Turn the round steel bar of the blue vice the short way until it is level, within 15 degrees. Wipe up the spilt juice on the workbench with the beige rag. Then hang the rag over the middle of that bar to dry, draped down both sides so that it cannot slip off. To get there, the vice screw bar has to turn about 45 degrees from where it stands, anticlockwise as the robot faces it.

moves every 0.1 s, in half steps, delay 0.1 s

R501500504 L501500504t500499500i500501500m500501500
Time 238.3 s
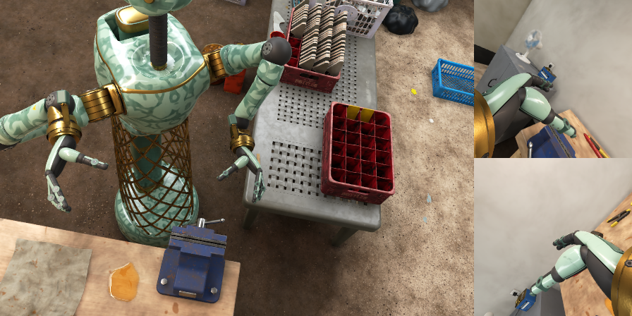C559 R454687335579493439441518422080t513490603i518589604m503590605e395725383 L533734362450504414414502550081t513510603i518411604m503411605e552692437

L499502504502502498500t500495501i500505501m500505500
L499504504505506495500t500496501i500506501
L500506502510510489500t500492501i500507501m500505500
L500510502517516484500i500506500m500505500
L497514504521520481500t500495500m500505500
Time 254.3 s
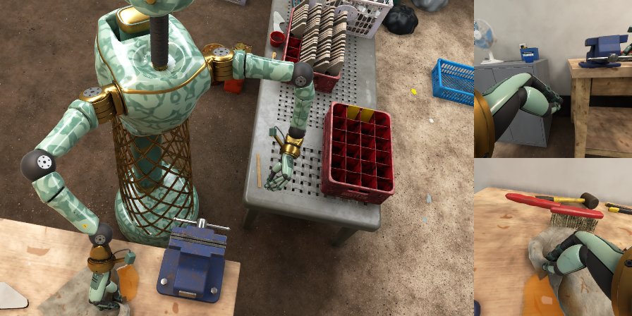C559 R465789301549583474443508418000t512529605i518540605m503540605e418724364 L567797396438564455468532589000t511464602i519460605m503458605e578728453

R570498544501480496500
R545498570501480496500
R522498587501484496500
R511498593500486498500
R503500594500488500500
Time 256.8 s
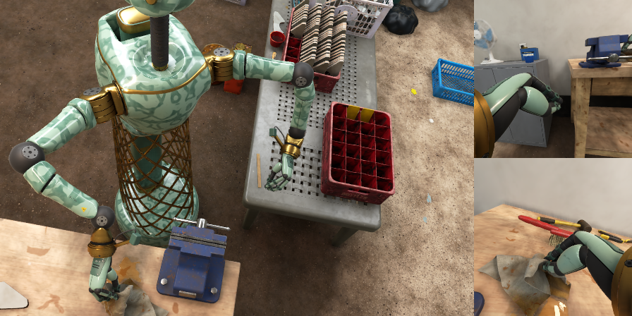C559 R463777306538586466452487414000t512529605i518540605m503540605e412722368 L567797396438564455468532589000t511464602i519459605m503458605e578728453

R521512595498508510500
R521510595500506510500
R524502591502506512500
R526488587502506512500
R528466578506506513500
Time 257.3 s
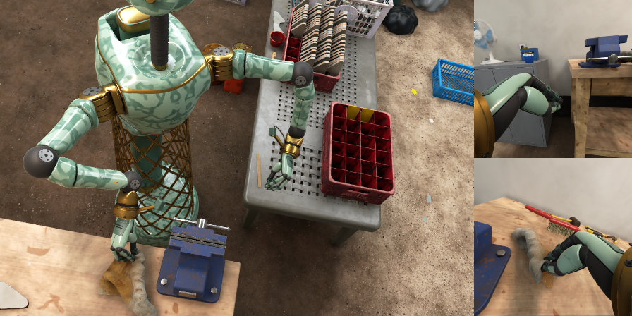C559 R470778331526589462448480417000t512529605i518540605m503540605e421720364 L567797396438564455468532589000t511464603i519459605m503458605e578728453

R528446567510504514500
R525434561510504514500
R525430557510504514500
R525430555512504514500e547430536
R524434553512504512500e544420552
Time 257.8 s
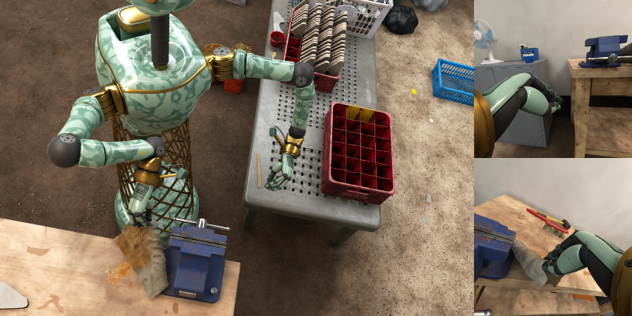C559 R478762348513594468447479418000t512529605i518540605m503540605e435708366 L567797396438564455468532589000t511464603i519459605m503458605e578728453

R518450541509504508500e532436550
R510468526505502505500e521462536
R502484512e509484518
hold
hold
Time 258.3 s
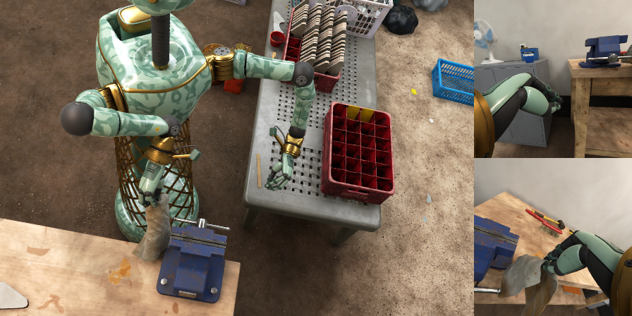C559 R482752356507596472446480418000t512529605i518540605m503540605e442693377 L567797396438564455468532589000t511464603i519459605m503458605e578728453

hold
R498500502
hold
hold
hold
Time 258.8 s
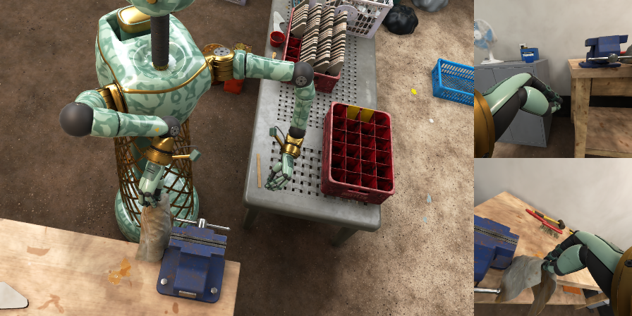C559 R482752356507596472446480418000t512529605i518540605m503540605e442693377 L567797396438564455468532589000t511464603i519459605m503458605e578728453

hold
hold
hold
hold
hold
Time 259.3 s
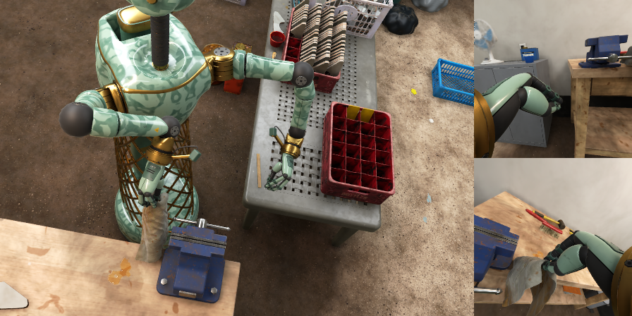C559 R482752356507596472446480418000t512529605i518540605m503540605e442693377 L567797396438564455468532589000t511464603i519459605m503458605e578728453

hold
hold
hold
hold
hold
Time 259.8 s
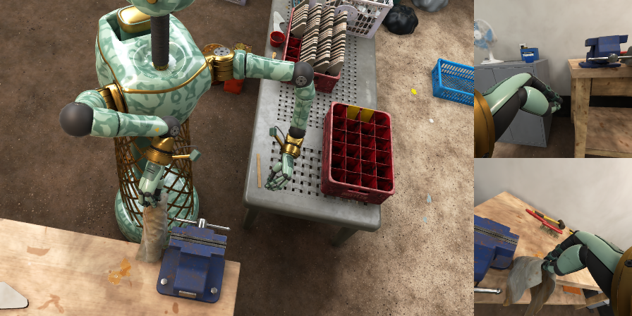C559 R482752356507596472446480418000t512529605i518540605m503540605e442693377 L567797396438564455468532589000t511464603i519459605m503458605e578728453

hold
hold
hold
hold
hold
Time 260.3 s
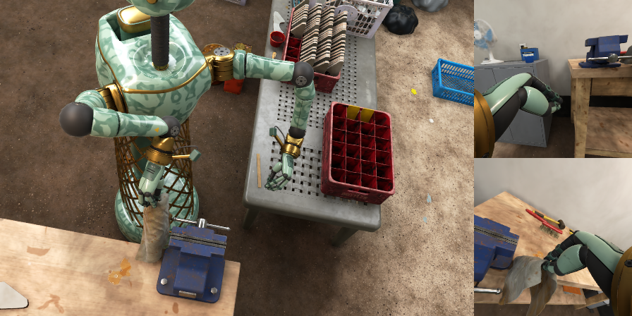C559 R482752356507596472446480418000t512529605i518540605m503540605e442693377 L567797396438564455468532589000t511464603i519459605m503458605e578728453

hold
hold
hold
hold
hold
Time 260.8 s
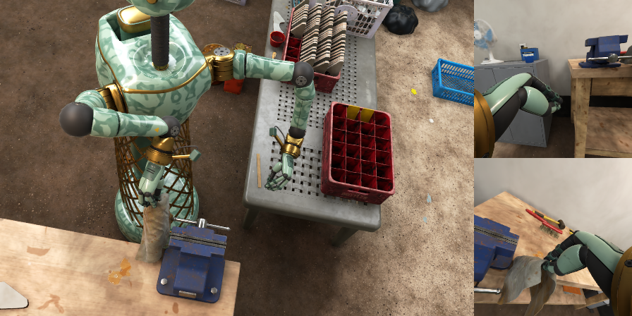C559 R482752356507596472446480418000t512529605i518540605m503540605e442693377 L567797396438564455468532589000t511464603i519459605m503458605e578728453

hold
hold
hold
hold
hold
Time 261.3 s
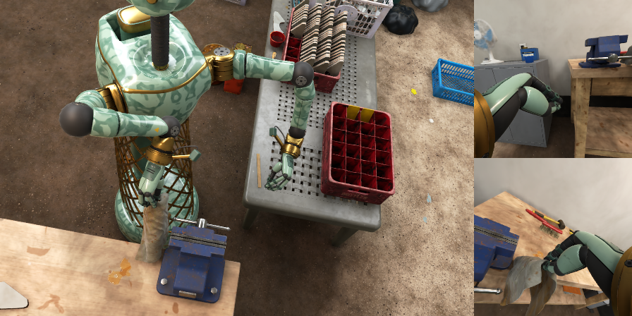C559 R482752356507596472446480418000t512529605i518540605m503540605e442693377 L567797396438564455468532589000t511464603i519459605m503458605e578728453

hold
hold
R485502490498500498500
R471506477497502495500
R454508458494502489500
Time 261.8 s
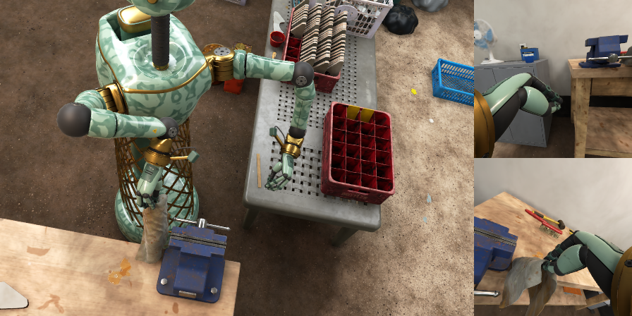C559 R480753354508596472446480418000t512529605i518540605m503540605e441693376 L567797396438564455468532589000t511464603i519459605m503458605e578728453

R438510443490502484500
R431512436490504484500e411544485
R432514432490504484500
R439516429488502486500
R445516424488504486500
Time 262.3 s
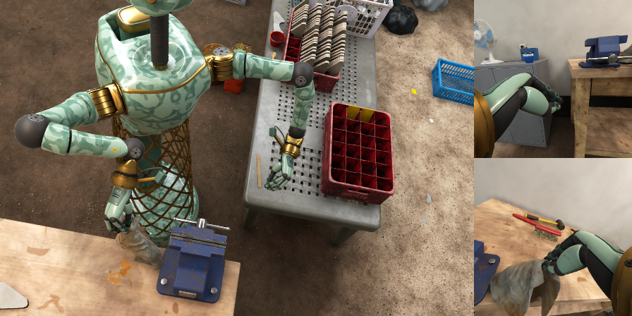C559 R464756337520591465441483421000t512529605i518540605m503540605e418703374 L567797396438564455468532589000t511464603i519459605m503458605e578728453

R452516419490504486500
R457516416490504486500
R459518416488504486500
R461520417490502486500
R463526419490502488500
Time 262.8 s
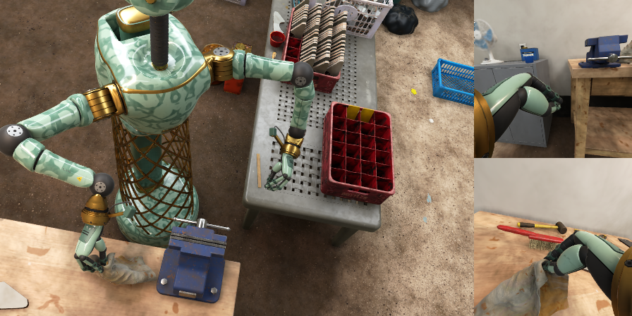C559 R453761315531584456437484424000t512529605i518540605m503540605e405716375 L567797396438564455468532589000t511464603i519459605m503458605e578728453

R469534430491504490500
R489548468498502498500
R511558510503500505500
R523548544507500507500
R526528567509500510500
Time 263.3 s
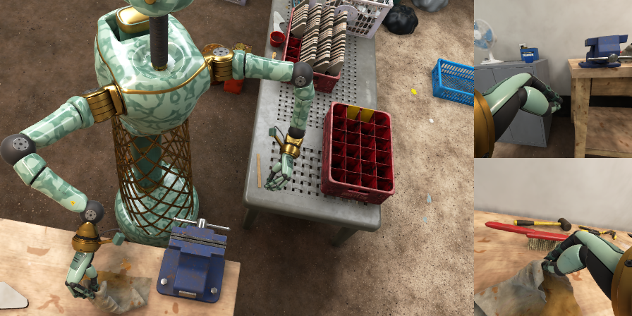C559 R450774305533583455435485425000t512529605i518540605m503540605e407721372 L567797396438565455468532589000t511464603i519459605m503458605e578728453

R524514579510498512500
R521508580510498512500
R521504580511498510500
R522502579511498510500
R524492575513500510500
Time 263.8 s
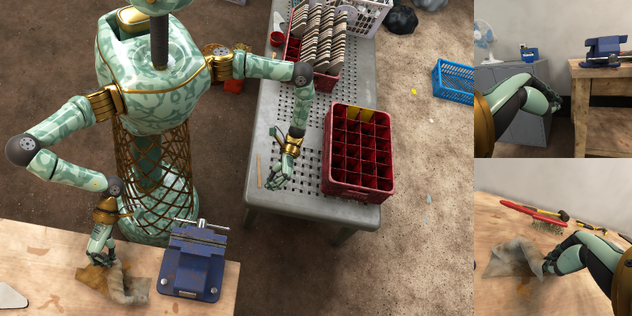C559 R456777327525589463438485423000t512529605i518540605m503540605e410718370 L567797396438564455468532589000t511464603i519459605m503458605e578728453

R525478571513500510500
R526464565511498510500
R527452557511498510500e536462502
R526446553511500510500
R524444549511500510500
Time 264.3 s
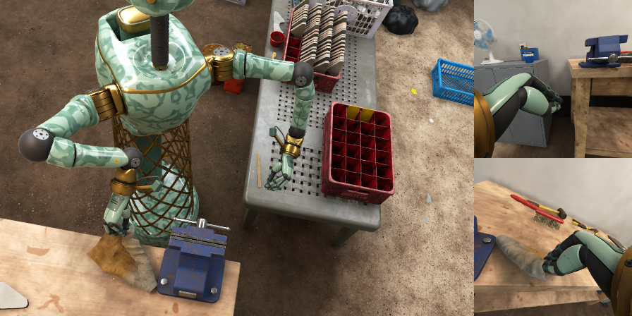C559 R463769344516595472440487421000t512529605i518540605m503540605e420709369 L567797396438564455468532589000t511464603i519459605m503458605e578728453

R525442547511498510500
R527440545511498508500
R532438540511500508500
R535434534511500510500e539454533
R537432524511498510500e539458535
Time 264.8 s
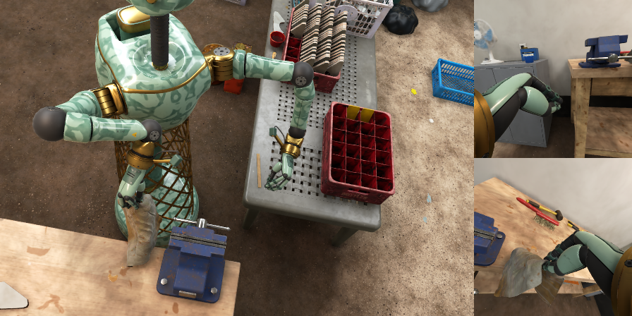C559 R472752356508598481441489420000t512529605i518540605m503540605e429696375 L567797396438564455468532589000t511464603i519459605m503458605e578728453

R538434516509498508500e536472526
R529448511507498505500e530484515
R515466507505498505500e521492507
R506484503
hold
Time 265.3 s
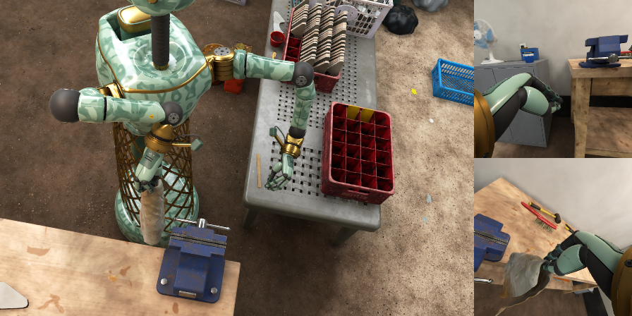C559 R480738360501599488443491418000t512529605i518540605m503540605e437689382 L567797396438564455468532589000t511464603i519459605m503458605e578728453

R496500501
hold
hold
hold
R496502499
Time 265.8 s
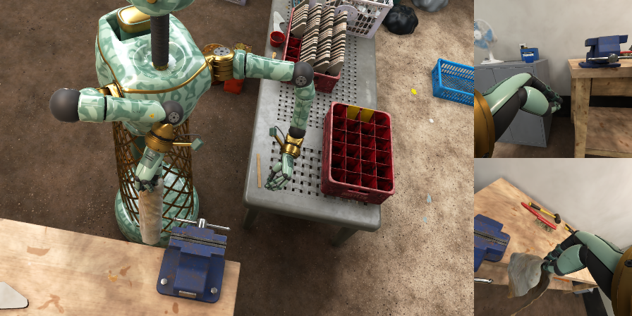C559 R480738360501599488443491418000t512529605i518540605m503540605e437689382 L567797396438564455468532589000t511464603i519459605m503458605e578728453

hold
hold
hold
hold
hold
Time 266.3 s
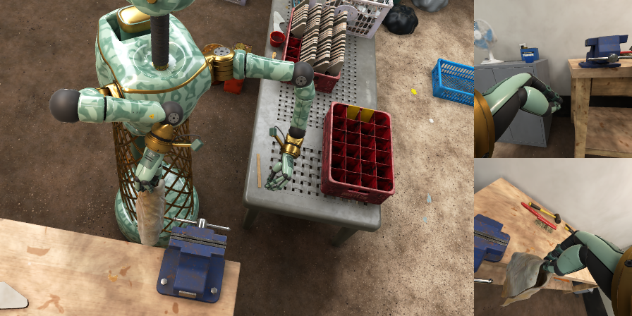C559 R480738360501599488443491418000t512529605i518540605m503540605e437689382 L567797396438564455468532589000t511464603i519459605m503458605e578728453

hold
hold
hold
hold
hold
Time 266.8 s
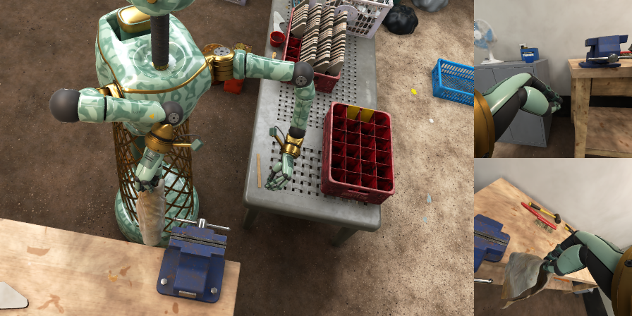C559 R480738360501599488443491418000t512529605i518540605m503540605e437689382 L567797396438564455468532589000t511464603i519459605m503458605e578728453

hold
hold
hold
hold
hold
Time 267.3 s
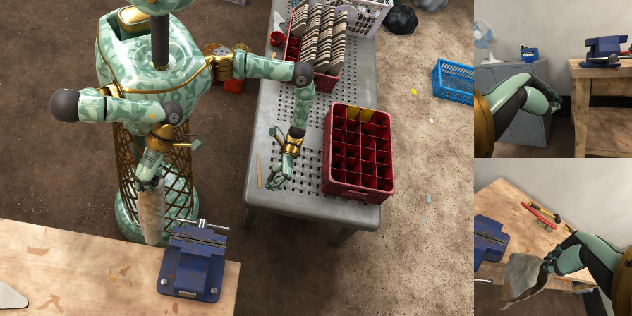C559 R480738360501599488443491418000t512529605i518540605m503540605e437689382 L567797396438564455468532589000t511464603i519459605m503458605e578728453

hold
hold
hold
hold
hold
